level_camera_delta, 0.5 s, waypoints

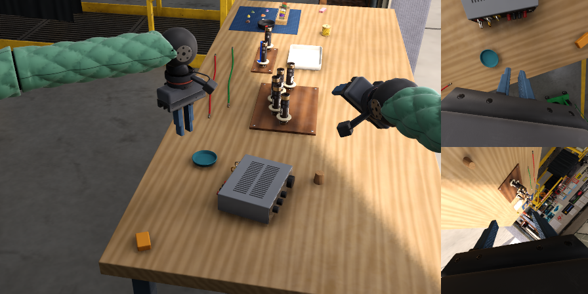R 286 539 960, -14 49 86, -76 -61 22, 73. L -90 651 1036, 3 100 -3, -72 0 -69, 17. Camera 813, 0 56 83, 100 0 0

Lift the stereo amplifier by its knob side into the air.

R518478551539505522500 L606538496499464499500
